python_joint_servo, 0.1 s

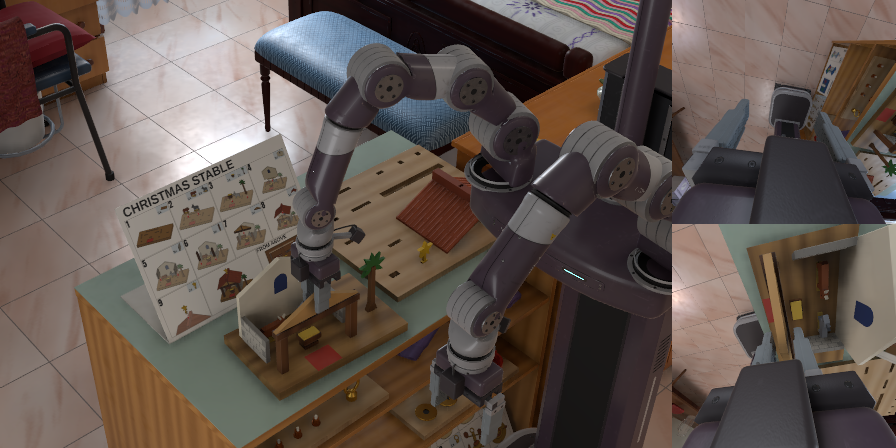R joints 20 39 25 97 0 19 -15, 418 -316 165, 0 0 -100, -8 -100 0, 28. L joints -6 42 -2 95 0 44 6, 510 144 293, 0 0 -100, 0 -100 0, 94. Torso joints 829. Base. Camera 1380 829 1523, -52 -59 -62, -75 66 0
right.servo_j([0.342, 0.678, 0.436, 1.696, -0.001, 0.331, -0.265])
right.gripper.move(0.028)
left.servo_j([-0.098, 0.738, -0.029, 1.662, 0.000, 0.770, 0.097])
left.gripper.move(0.094)
torso.move(0.829)
base.move(0.000, 0.000, 0.000)

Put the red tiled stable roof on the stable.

right.servo_j([0.341, 0.664, 0.435, 1.706, 0.000, 0.336, -0.264])
left.servo_j([-0.098, 0.736, -0.028, 1.664, 0.000, 0.769, 0.097])
